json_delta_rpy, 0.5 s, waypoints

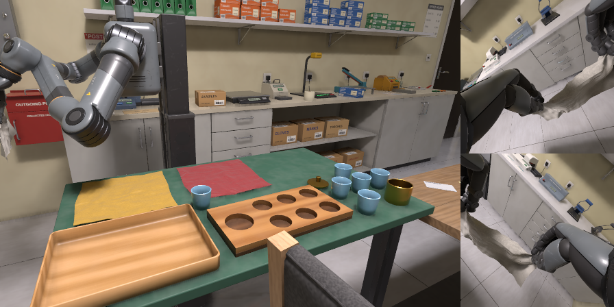R 521 -49 198, -2 5 -100, 95 31 0, 0, tips 17 42 122, 24 56 124, 6 55 123, -13 53 121. L 475 126 196, 1 -5 -100, -98 -20 0, 0, tips 15 -40 124, 24 -52 126, 6 -52 125, -13 -48 121. Base. Camera 151 1168 381, -39 -86 -34, -91 41 1

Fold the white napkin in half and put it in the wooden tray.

{"right": {"position": {"x": -1.4, "y": -0.1, "z": 0.8}, "rotation": {"roll": 0.0, "pitch": -0.1, "yaw": 0.0}, "thumb": {"thumb_x": 1.4, "thumb_y": 7.3, "thumb_z": -2.7}, "index": {"index_x": 0.0, "index_y": -4.9, "index_z": -1.8}, "middle": {"middle_x": 0.0, "middle_y": -1.5, "middle_z": -0.7}, "ring": {"ring_x": -0.2, "ring_y": -0.1, "ring_z": 0.0}}, "left": {"position": {"x": -1.6, "y": 0.0, "z": 0.8}, "rotation": {"roll": 0.0, "pitch": -0.1, "yaw": 0.0}, "thumb": {"thumb_x": 3.7, "thumb_y": -17.4, "thumb_z": -6.4}, "index": {"index_x": -0.9, "index_y": 10.2, "index_z": -3.8}, "middle": {"middle_x": 0.0, "middle_y": 4.6, "middle_z": -1.9}, "ring": {"ring_x": -0.1, "ring_y": 0.1, "ring_z": 0.0}}, "base": {"forward": -0.3, "left": 0.0, "turn_left": 3.8}}
